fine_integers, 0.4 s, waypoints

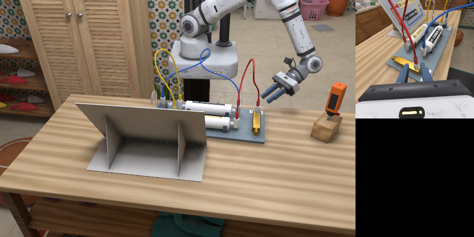R 426 325 906, 41 -77 -50, -89 -46 -2, 30. Base. Camera 1548 103 1597, -80 -11 -58, -11 99 -3
42581,32545,90579,20017,-12382,11791,3026,0,0,0

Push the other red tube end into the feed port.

38704,41452,94383,21994,-12347,12571,3026,6,0,1
